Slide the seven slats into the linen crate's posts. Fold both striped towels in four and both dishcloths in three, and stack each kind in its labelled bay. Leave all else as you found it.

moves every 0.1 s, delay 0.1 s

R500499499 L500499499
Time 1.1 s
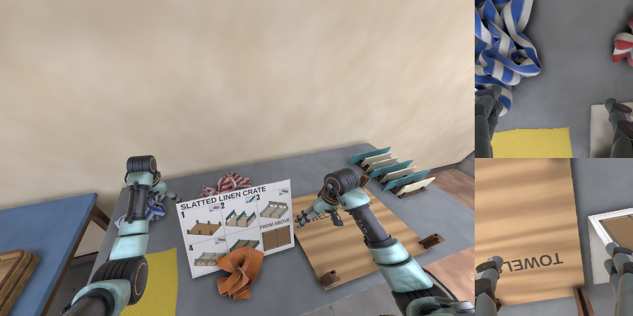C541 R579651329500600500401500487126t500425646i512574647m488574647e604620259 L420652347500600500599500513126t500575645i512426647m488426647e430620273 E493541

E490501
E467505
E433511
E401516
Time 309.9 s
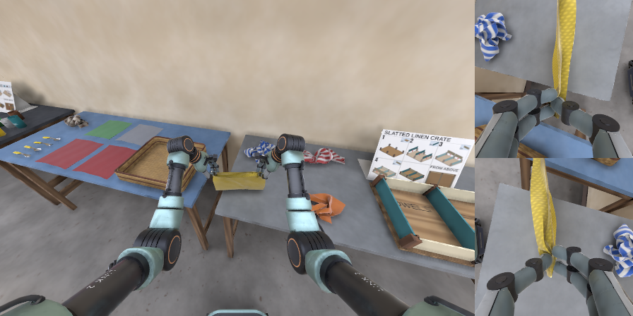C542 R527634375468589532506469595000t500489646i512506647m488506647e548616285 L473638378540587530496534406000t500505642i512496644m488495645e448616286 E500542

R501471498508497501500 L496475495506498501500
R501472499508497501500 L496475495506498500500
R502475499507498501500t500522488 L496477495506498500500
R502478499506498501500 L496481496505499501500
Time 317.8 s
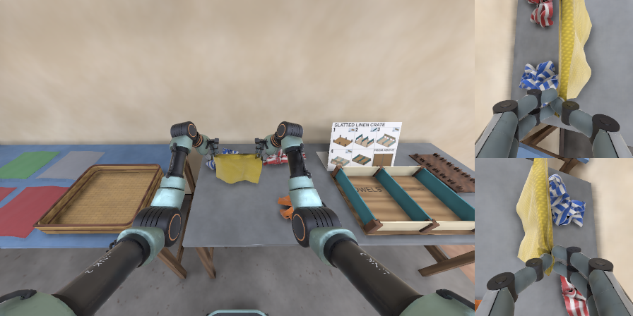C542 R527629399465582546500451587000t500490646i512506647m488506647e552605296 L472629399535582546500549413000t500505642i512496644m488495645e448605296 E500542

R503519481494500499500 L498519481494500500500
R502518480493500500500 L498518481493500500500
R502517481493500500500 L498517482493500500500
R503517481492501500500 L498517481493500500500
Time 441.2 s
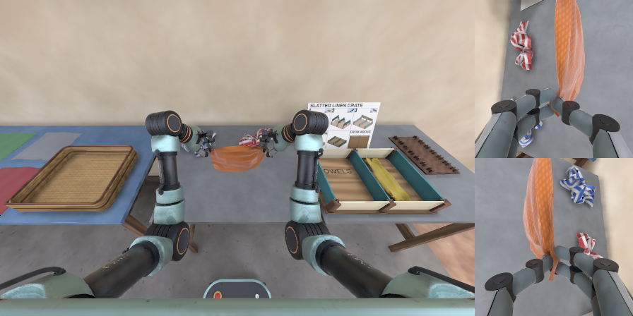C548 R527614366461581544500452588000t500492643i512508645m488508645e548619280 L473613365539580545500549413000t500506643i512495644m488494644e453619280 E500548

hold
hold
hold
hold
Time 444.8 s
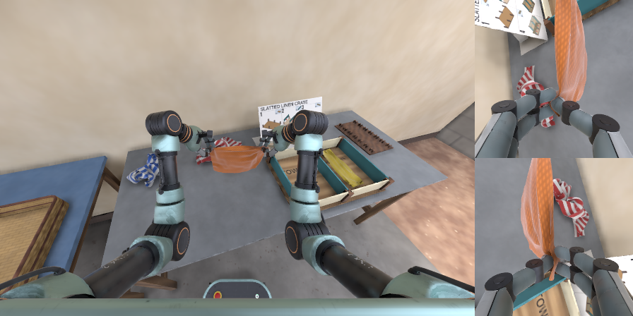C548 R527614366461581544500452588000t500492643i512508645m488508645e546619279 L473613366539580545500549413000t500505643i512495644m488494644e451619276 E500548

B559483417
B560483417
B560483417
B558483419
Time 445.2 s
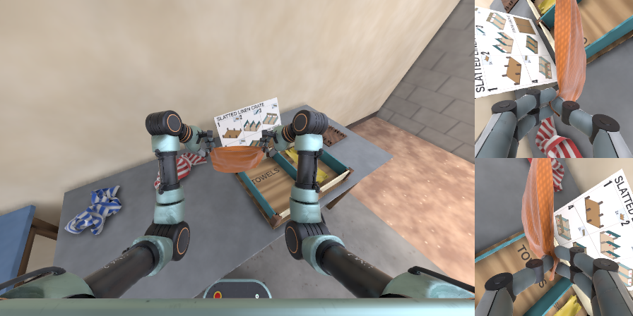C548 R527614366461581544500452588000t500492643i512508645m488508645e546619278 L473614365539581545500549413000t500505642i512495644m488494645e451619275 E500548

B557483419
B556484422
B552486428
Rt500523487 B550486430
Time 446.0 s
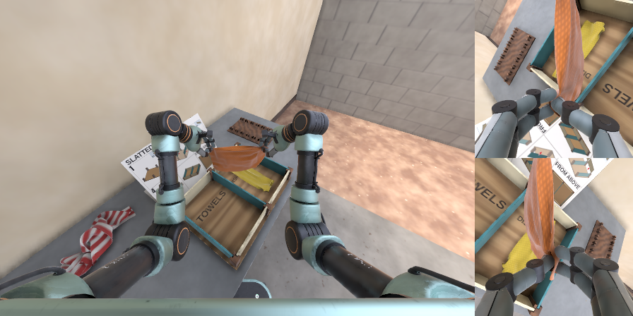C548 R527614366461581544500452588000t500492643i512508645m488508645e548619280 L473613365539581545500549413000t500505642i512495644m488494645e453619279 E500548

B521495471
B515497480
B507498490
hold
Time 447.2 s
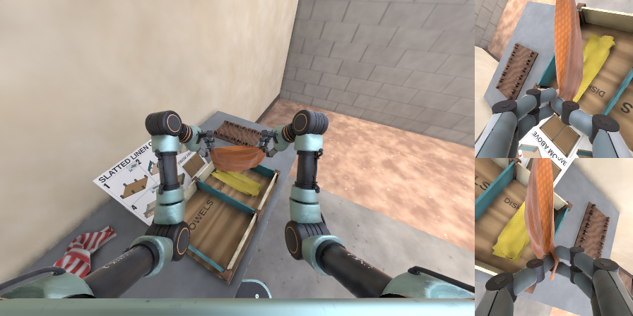C548 R527614366461581544500452588000t500492643i512508645m488508645e548619280 L473613365539580545500549413000t500505642i512495644m488494645e453619280 E500548

R500500499499502501500 L503499508499502502500
R501500499499503502500 L505499515498503503500
R501500500498503502500 L507499520497503504500
R501500500498504502500 L508499525497504505500
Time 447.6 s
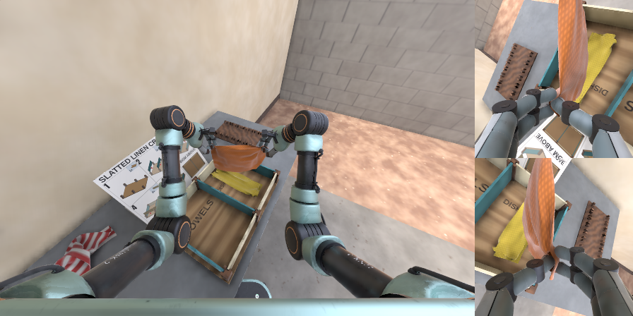C548 R527614366461581544503453588000t500493643i512508645m488508645e548619280 L474614370537583542496547412000t500505642i512495644m488494645e454616283 E500548

R502501500498505502500 L509499527496506506500
R502501499497506503500 L508500527496506507500
R501501499497506503500 L508499526496506507500
R501502499497505503500 L508500523496505507500
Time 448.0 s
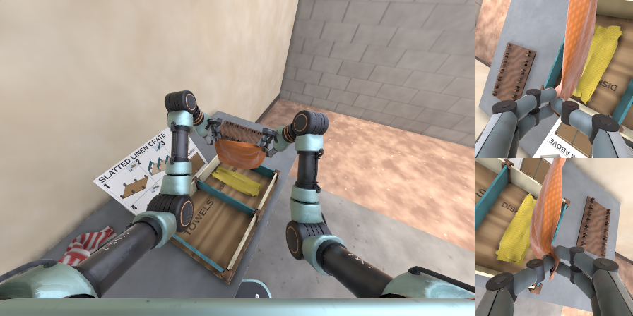C548 R528614366461581544512457590000t500493643i512508645m488508645e549619280 L478614382533588534485540410000t500505642i512495644m488494645e456606293 E500548

R501503499498505503500 L507499521497505507500
R501503500498506503500 L506500518497506507500
R501503500497506503500 L505500515496506507500
R501504500497506503500 L504501512496506507500
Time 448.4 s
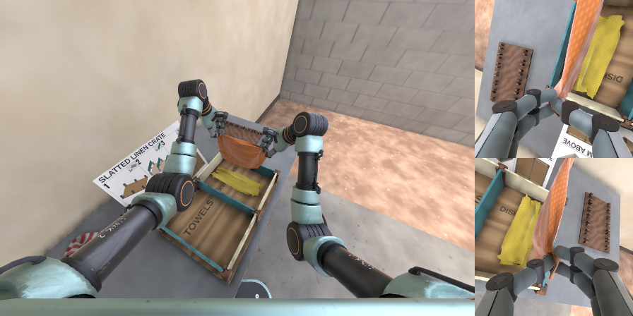C548 R528616367461581544521461590000t500493643i512508645m488508645e549619280 L481614390526593526473532409000t500505642i512495644m488494645e457593302 E500548

R501505499497506503500 L503501510496506506500
R501506499496505502500 L502502506498505505500
R501506500495505501500 L501503503499504505500
R501509500493506501500 L501508501499503504500
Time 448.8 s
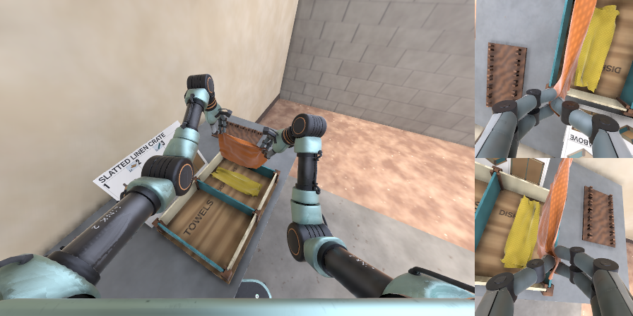C548 R529618367462582543529467590000t500493643i512508645m488508645e549619279 L482616394520596519464525410000t500505642i512495644m488494645e458582307 E500548

R501513500492506501500 L501511501500503504500
R501518500492505501500 L500515501500503503500
R501519501492505500500 L500518500500502503500
R501519500493504500500 L500518500500502503500
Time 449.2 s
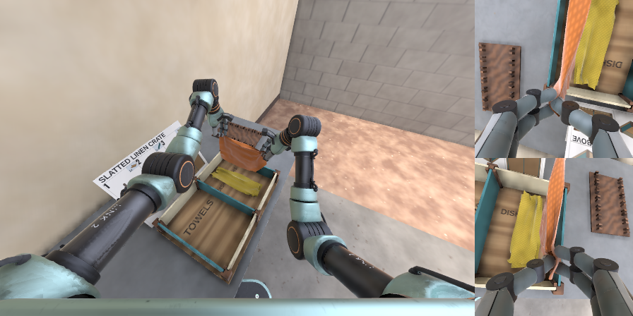C548 R529625367464586536537478590000t500493643i512508645m488508645e549619280 L482621395515597517459522412000t500505642i512495644m488494645e459580308 E500548

R501517500494504500500 L500516499500502502500
R501513500496503500500 L500510500501502501500
R501508499497502500500 L499508499
R500503499
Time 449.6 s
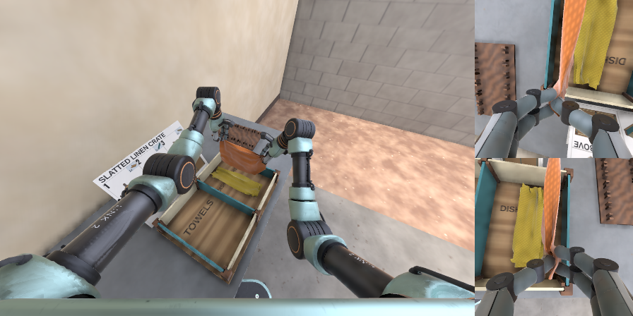C548 R529632368466589531541485590000t500493643i512508645m488508645e550619280 L483628395513598517456521413000t500505642i512495644m488494645e459580308 E500548

L499500499500500501500
hold
hold
hold
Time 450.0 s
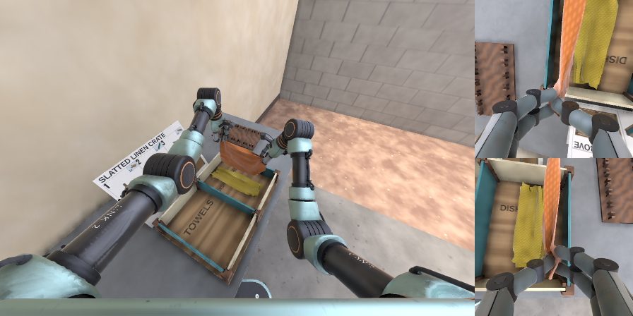C548 R529632368466589530542486590000t500493643i512508645m488508645e550619280 L482628395512598517455521413000t500505642i512495644m488494645e460580308 E500548

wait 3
R500500498499501501500 L499501498
R500501497498502501500 L498502496499501500500
R499504496497503501500 L497504495499502500500
R498506495496504501500 L496505494499502501500
R497508493495505502500 L495508492498503501500
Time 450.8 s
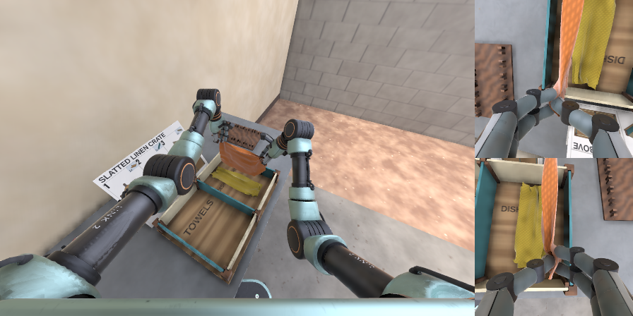C548 R529634367466589529544489589000t500493643i512508645m488508645e549619280 L482629394513598516454520413000t500505642i512495644m488494645e459581307 E500548

R496509492494505502500 L495510491498503501500
R496511490493503503500 L494512490497502502500
R495512489493501505500 L493513488497501502500
R495513489493500505500 L494512488497500502500
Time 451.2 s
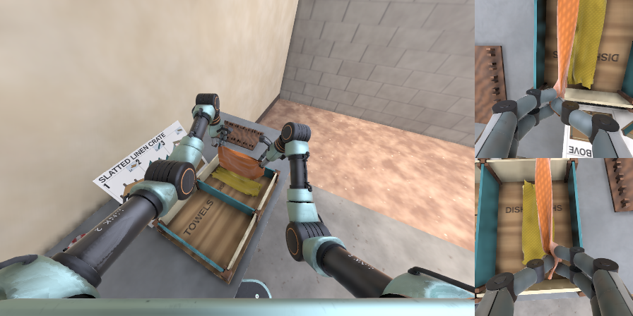C548 R527638364464591523550498586000t500493643i512508645m488508645e549619279 L480634391511599512451516414000t500505642i512495644m488494645e459585306 E500548

R495513488492500505500 L493513487496500502500
R494514487492500505500 L493513487496500502500
R493514486492500506500 L492514487496500502500
R493514486492500506500 L492514486497500502500
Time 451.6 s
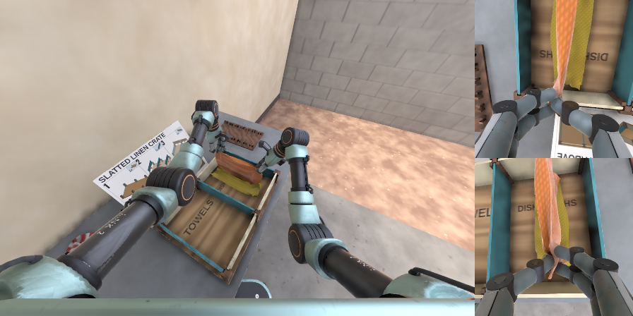C548 R524644359458590513550511586000t500493643i512508645m488507645e550620278 L477640386509599507450510414000t500505642i512495644m488494645e458590304 E500548

R493514485492500505500 L492514485497500502500
R493515484492500505500 L492514484497500502500
R492514485492500505500 L491514485497500501500
R492514485492500505500 L490515484497500501500
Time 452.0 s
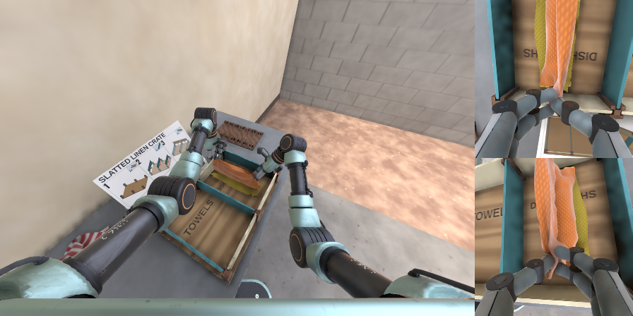C548 R521650353451587502549525584000t500493643i512508645m488507645e551622276 L474646380506600503450505413000t500505642i512495644m488494645e458596300 E500548

R492514484492500505500 L490515483
R492513484493500504500 L491513485498500501500i500517491
R494510487495499504500 L493510487
R495507490496499503500 L494507490498500500500
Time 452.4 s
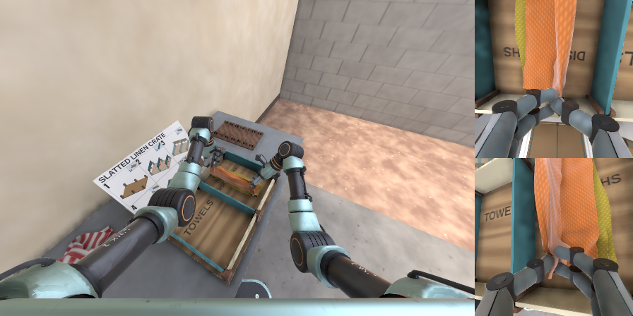C548 R518655348446584494547536580000t500493643i512508645m488507645e551623273 L470652374505600500450502413000t500505642i512495644m488494645e457603295 E500548

R497505493497500502500 L496506492
R498503496
R500501498 L499500498
hold
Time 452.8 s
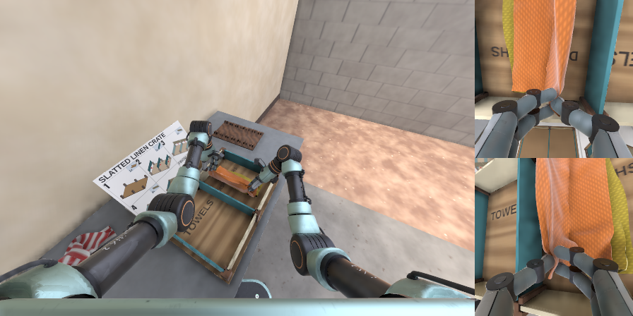C548 R516658344443581489545543578000t500493643i512508645m488507645e551624272 L468655371505600497450500413000t500505642i512495644m488494645e456605294 E500548

hold
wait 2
R501501499 L500501500
R501503499 L500504500
R501506498 L501507501500501501500
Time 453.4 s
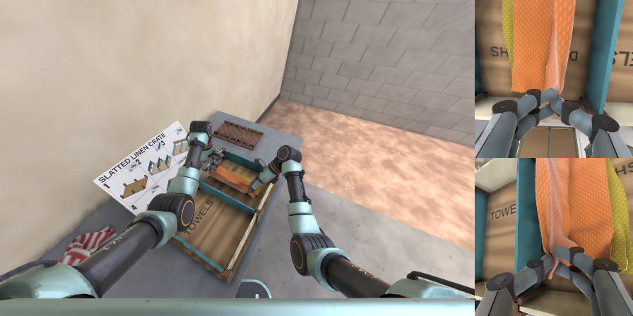C548 R516659344443581489545542578000t500493643i512508645m488507644e551624272 L468656371505600497450500413000t500505642i512495644m488494645e456605294 E500548

R501508498 L501509503
R502509500500499498500 L503509505502501500500
R502509501500499497500 L504510507503500500500
R502507503499499497500t500523486i500480490 L505509509503500500500
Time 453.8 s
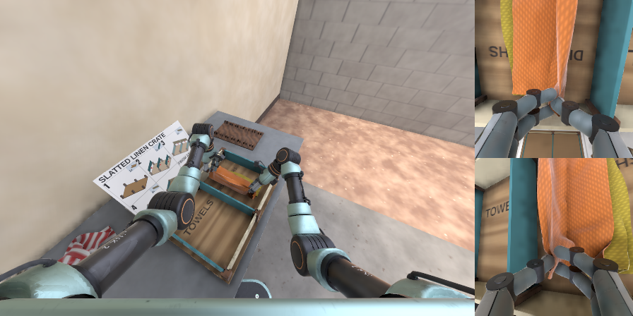C548 R516662345444582488545542579000t500493643i512508645m488507644e551624272 L469660372504600498449501414000t500505642i512495644m488494645e456604295 E500548

R504507504499499497500 L506508511503500500500
R504507505499499497500 L507508512504500500500
R504507505500498497500 L506508511504500500500
R504506505500498496500 L506509510504500500500
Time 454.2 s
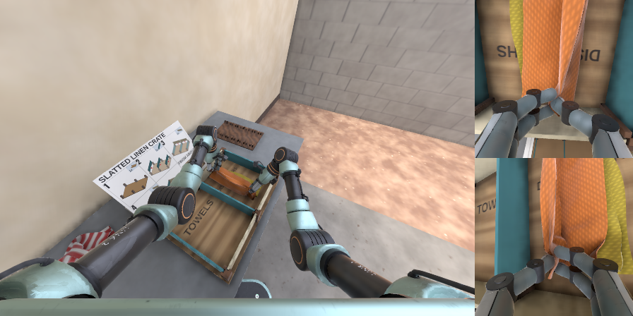C548 R517666347448584486546541579000t500493643i512508645m488507644e551623275 L472664377504600503449504414000t500505642i512496644m488494645e457601297 E500548

R504505505500498495500 L505509510505500499500
R504505505500498494500 L505509510505500498500
R504506505499498494500 L505508509505500498500
R504505505499498495500 L504507508505500499500
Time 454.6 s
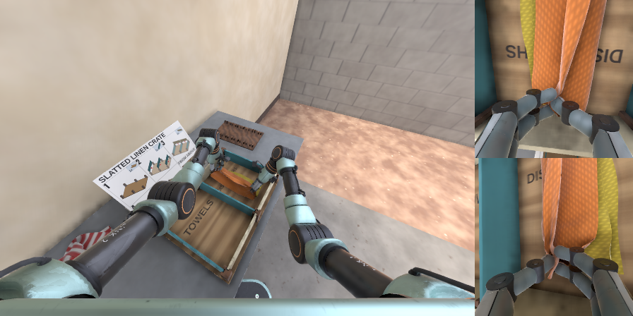C548 R519669349454588484546538580000t500493643i512508645m488507644e550620278 L475668381506599508450510414000t500505642i512495644m488494645e457598299 E500548

R503503504500498496500 L503507507504500499500
R502502502500499497500 L502504505503500499500
R502501501500499497500 L501502504t500478486
L500500502502500500500
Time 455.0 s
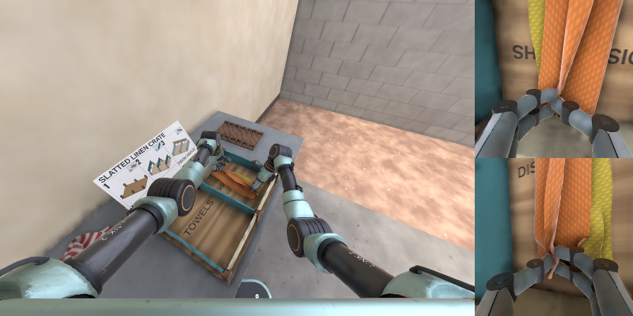C548 R520670351459590483547537580000t500493643i512508645m488507644e550618281 L477671384508599512450514415000t500505642i512495644m488494645e457596300 E500548

Lm500519490
R500500498
hold
hold
R501500500t500522486 L499499500t500479487m500518491
